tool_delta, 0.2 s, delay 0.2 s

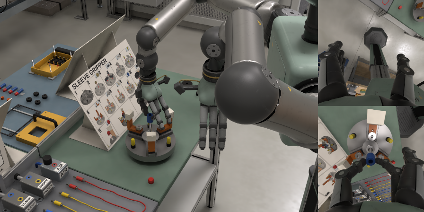R -41 949 1258, 2 100 -1, 70 -3 -72, 19, tips 0 -20 145, 23 79 145, 0 17 146, -23 89 140. L 129 679 854, 0 100 0, 6 0 100, 126, tips 0 76 145, 23 -74 147, 0 -74 147, -23 -74 147. Base. Camera 1119, 0 59 81, 100 1 0

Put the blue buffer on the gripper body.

R499499534500500500485t500508497i500500500m500488495r500500500 L500500500 B500500500
